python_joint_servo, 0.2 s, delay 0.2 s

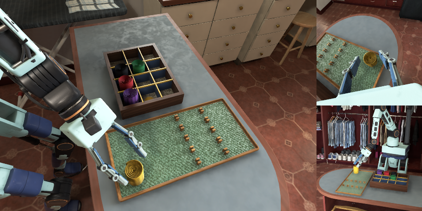R joints 28 30 10 135 40 -30 159, 482 -230 101, 48 -44 -76, -67 -74 0, 70. Torso joints 372. Base. Camera 507 -398 567, 14 58 -80, 98 -19 3
arm.servo_j([0.483, 0.531, 0.176, 2.352, 0.704, -0.532, 2.767])
arm.gripper.move(0.070)
torso.move(0.372)
base.move(0.000, 0.000, 0.000)

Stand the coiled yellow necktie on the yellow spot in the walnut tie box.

arm.servo_j([0.546, 0.600, 0.243, 2.341, 0.676, -0.598, 2.768])
